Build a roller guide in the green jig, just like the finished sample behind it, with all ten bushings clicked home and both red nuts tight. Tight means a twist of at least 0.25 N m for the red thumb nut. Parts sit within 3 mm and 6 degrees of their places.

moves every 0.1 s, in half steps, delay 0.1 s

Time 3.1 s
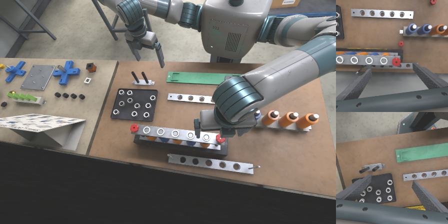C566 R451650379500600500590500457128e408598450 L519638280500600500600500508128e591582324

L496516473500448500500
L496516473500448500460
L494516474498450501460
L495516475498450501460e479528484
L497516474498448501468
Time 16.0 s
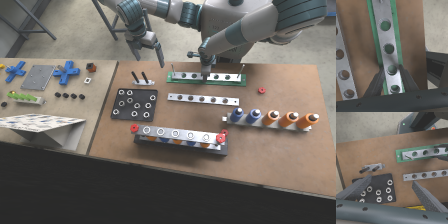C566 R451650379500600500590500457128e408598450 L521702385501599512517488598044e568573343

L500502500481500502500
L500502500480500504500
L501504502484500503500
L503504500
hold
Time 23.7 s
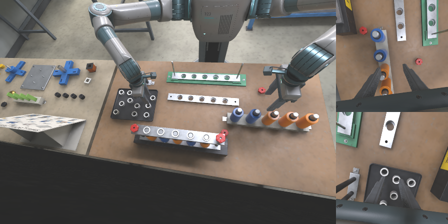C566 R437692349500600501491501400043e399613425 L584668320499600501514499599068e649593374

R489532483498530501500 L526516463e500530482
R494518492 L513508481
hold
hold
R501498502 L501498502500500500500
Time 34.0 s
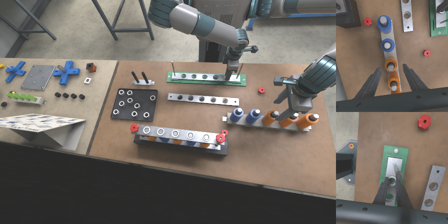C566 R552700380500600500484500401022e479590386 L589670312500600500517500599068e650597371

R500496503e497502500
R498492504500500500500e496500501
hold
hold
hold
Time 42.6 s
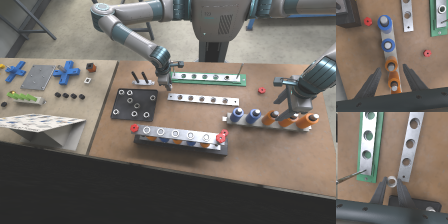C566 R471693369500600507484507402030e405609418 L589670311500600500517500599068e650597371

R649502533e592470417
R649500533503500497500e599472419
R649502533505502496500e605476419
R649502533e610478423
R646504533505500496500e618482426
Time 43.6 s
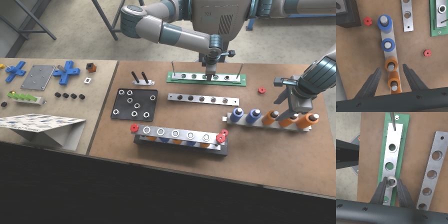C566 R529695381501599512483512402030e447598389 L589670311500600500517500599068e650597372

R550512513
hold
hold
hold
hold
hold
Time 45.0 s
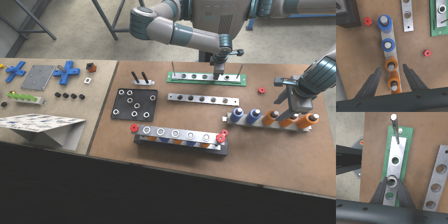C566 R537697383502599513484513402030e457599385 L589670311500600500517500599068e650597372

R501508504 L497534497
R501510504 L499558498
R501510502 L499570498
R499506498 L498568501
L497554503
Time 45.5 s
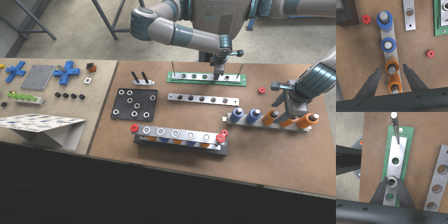C566 R537699383502599513484514402030e458600384 L589679311500600500516500599068e651602369

R497500497 L498534504
R497500497496500501500 L498516504500500500460
R499502498488500502500 L500504503500500500460
R500504500483500504500 L498500501500500500460
R498506501480500504500 L498500501500500500490
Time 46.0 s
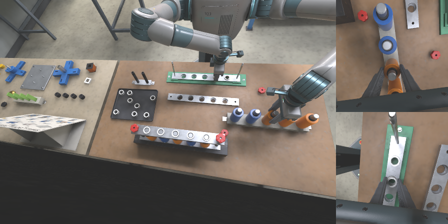C566 R537699382502599511483511402030e459598384 L589685311500600500517500599047e651604368

R500508503481500502500 L498500501500500500490
R500506503486500501500 L498500501500500500490
R498502501493500501510
R497500503496500501508
hold
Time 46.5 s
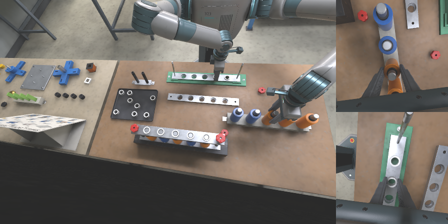C566 R537701383500600500483500401040e461594386 L589685311500600500517500599047e651604368

R497498505
R498492504500500500500
R500478503
R500464503
hold
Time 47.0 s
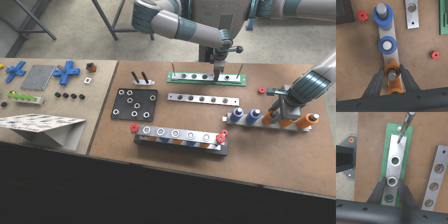C566 R537700383500600500483500401038e461594386 L589685311500600500517500599047e651604368

R498484501500500500484
R498500501
R498508501
R498516501
R500524503e506510492
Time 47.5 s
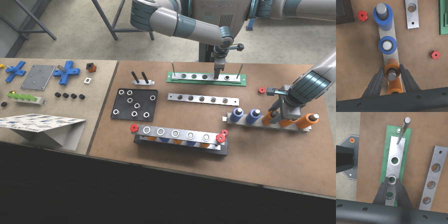C566 R537697383500600500483500401022e461593387 L589685311500600500517500599047e651604368

R500528503
R500530503
R497526503
R498522501
R497508503
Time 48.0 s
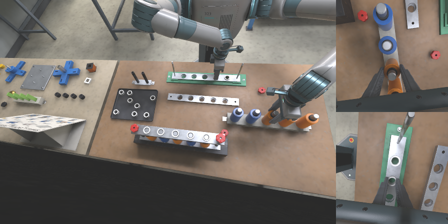C566 R537700383500600499483499401022e461593387 L589685311500600500517500599047e651604368

R497494503
R497490503
hold
hold
hold
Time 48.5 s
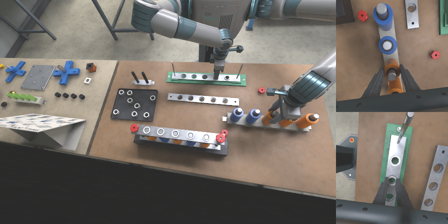C566 R537699383500600500483500401022e461593387 L589685311500600501517499599047e651604368

hold
hold
R482490497 L498480501e494488502
R461482493500502500500 L500460503
R425478487500504500500 L499444508
R395480483500506500521e395506539 L497440521
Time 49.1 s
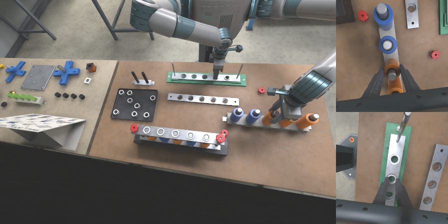C566 R535698382500600500483500401022e459593388 L589684311500600501517500599047e651603369

R374484479500508500500e377512549 L493448548
R362488477500508500500e371520557 L485458577
R359492476500508500500e370526563 L470468602
R356494476500508500500e375530569 L453476616
R355496474500508500500 L434484621
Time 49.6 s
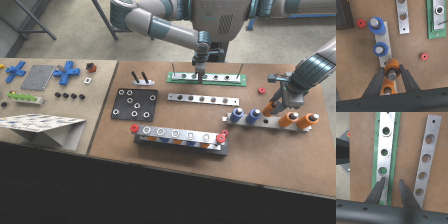C566 R511695378500600500478500402043e435595398 L587674320500600499517501599047e654597374

R355498474500508503500 L420490620e473462512
R355500474500508503500 L412494616e457460504
R356500473500508503500 L408496615e446458500
R356500473498508501500 L407498613e438458500
R356500473498508501500 L407500613e432458499
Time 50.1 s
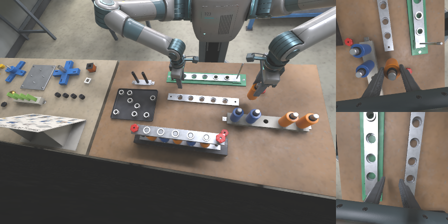C566 R483694372501600500473500404043e412602413 L573673343500600500516500599047e649589377

R355502474501508502500 L412502616e429458502
R358502475501508502500 L420504620e429458504
R358502475500508503500 L434508621e435460506
R358502475500508503500 L450512619e444464510
R358500472500508503500e457548551 L472514601e459472510
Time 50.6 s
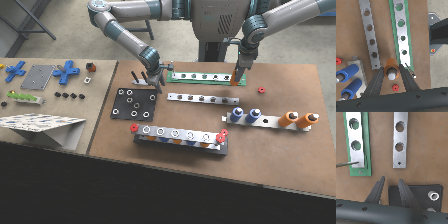C566 R454695367501600501468501405043e398611428 L556674366500600499517500599047e636580378

R358502472498508501500e460556543 L487516578
R358504472498508501500 L498512548
R359506473500510503500
R363506475 L500502510
R372508476500508503500
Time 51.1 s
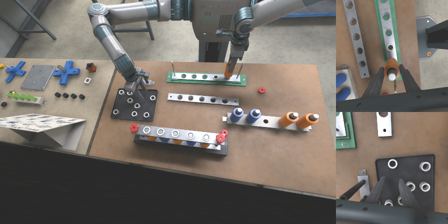C566 R423696360501600501462501407043e389622439 L552677380500600500516500599047e630576380

R395510480
R420514485500506503500
R454510491
R478504495
R493500498498500501500
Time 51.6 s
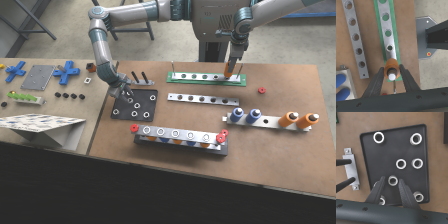C566 R405699357501600501459501409043e388625440 L552677380500600500517500599047e630576380

hold
hold
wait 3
R504496502
R507496502 L504498502
hold
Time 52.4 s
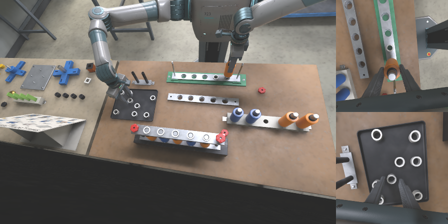C566 R404699357500600500459500409043e388625440 L552677380500600500516500599047e630576380

hold
R503496500
hold
hold
hold
R501508504e502498496 L503500500501500502500
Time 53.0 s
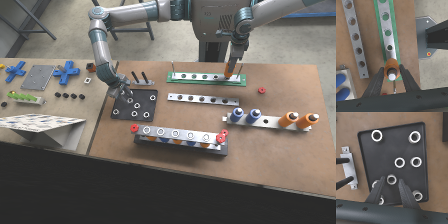C566 R405699356500600500459500409043e388625440 L552677380500600500516500599047e630576380

R501520504 L504502502
R500528503 L504506502
R500528503 L503508503
R500520503498500501500 L501514502
R501508502498500501460 L501518502
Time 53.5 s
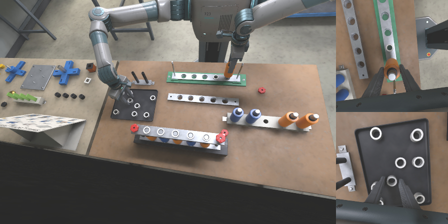C566 R405704357500600500459500409043e387626440 L552679380499600501516499599047e631577379

R501500502498500501460 L501520502
R501498502500500500464 L501520502
L501516502
L501512502
hold
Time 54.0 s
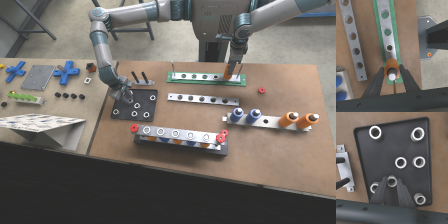C566 R405704357500600500459500409031e387626440 L552683380500600501516499599047e629578377

hold
hold
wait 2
R504478502 L503498503500500503521
R507460502
R521448506 L503496503
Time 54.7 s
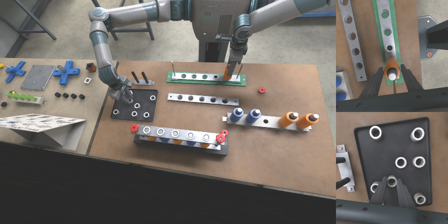C566 R405703357500600500459500409031e387626440 L552683380499600501516499599068e629578377

R540452511501498502500 L504492502500500500500
R576462520503494500500e513472487 L501472502
R610468526504492499500 L501450502
R636476533504492499500 L503426500e520480528
R648482539506492498500 L504414499e523478531
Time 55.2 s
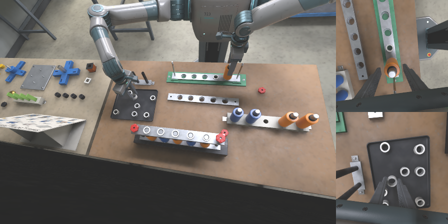C566 R417695360500600501461501408031e389622440 L552678380499600501516499599068e631578379

R652488540506490498500 L509424485e523486522
R655492541506490498500 L512444464e523500509
R654494539506490498500 L521466428e526520491
R655496541507490496500 L531480397e529534479
R657496539507490496500 L540490372e530544470
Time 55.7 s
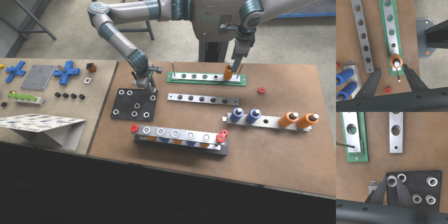C566 R449693368500600505468504405031e396614429 L555666371499600501517499599068e637577382

R657498539507490496500 L545498359e525548467
R657498539505492496500 L546502354e518548465
R655500541505492496500 L546504351e508548462
R655500541505490496500 L544506352e499546462
R655502541506490495500 L544508352496500498500
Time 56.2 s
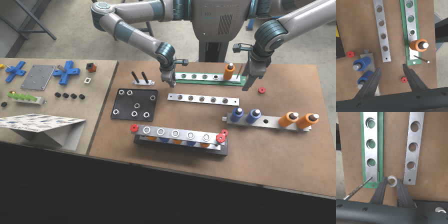C566 R477693374500600508473508404031e406607417 L562666345499600502517498599068e641585376

R655504541506490495500 L542512356
R655506541506490495500e611474411 L540514366
R651508539505492496500 L532518391
R644510537505492496500 L524520418
R620514533505494496500 L515516452
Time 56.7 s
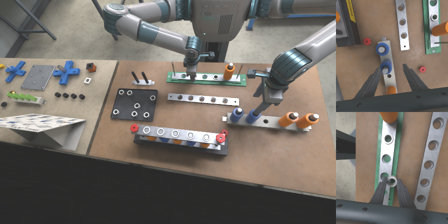C566 R509694382501599512481512403031e432600397 L570669317499600501516499599068e639595368

R593516525505494496500
R557512516
R528506508500498497500
hold
R503500503
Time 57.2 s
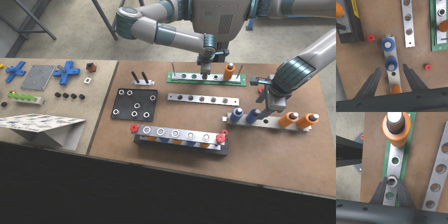C566 R521697385502599514483514402031e441600390 L571670314499600500517500599068e638596367

hold
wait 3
R497500503 L497496503
hold
hold
L497498503
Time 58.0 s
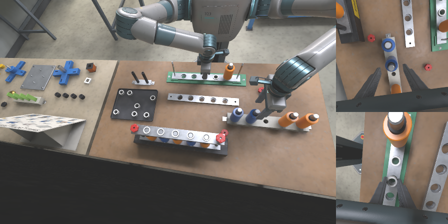C566 R521697385502599514483514402031e441600390 L571670314500600500517500599068e638596367

hold
hold
R498504501 L500516500
R498508501 L499536498
R498510501 L500558500e494524484
R498510501 L500572500
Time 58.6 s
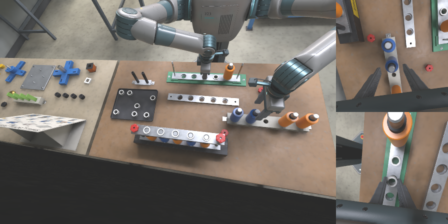C566 R521698385502599514483514402031e441601390 L571675314500600500517500599068e638598366

R499506498 L500568503
L500554503
R497500497497500500500e498498501 L500534503
R497502497494500499500e503494503 L500516503500500500460
R497504497488500502500 L498504501500500500460
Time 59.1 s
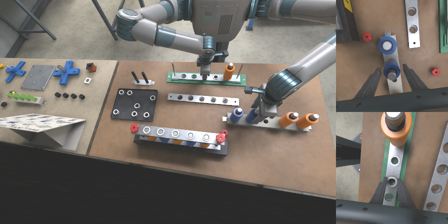C566 R521699385502599513484514402031e441602390 L571685314500600500517500599066e638601364

R499506498483500504500 L498500501500500500460
R500508500480500504500 L498500501500500500490
R500508500480500504500 L498500501500500500490
R500504500486500501500 L498500501500500500490
R500502500490500500510
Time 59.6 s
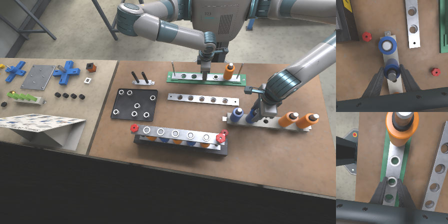C566 R521700385500600503483503401031e444598391 L571685314500600500517500599047e638602364

R500500500496500501507
hold
R500498503
R500494503
R500478503
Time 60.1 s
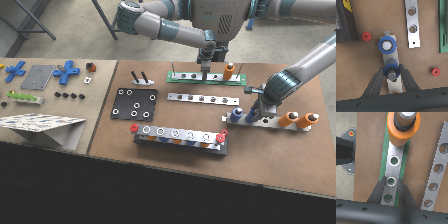C566 R521700385500600500483500401038e445596391 L571685314500600501517499599047e638602363

R500466503
R500468503
R500482503500500500484
R498498501
R498510501
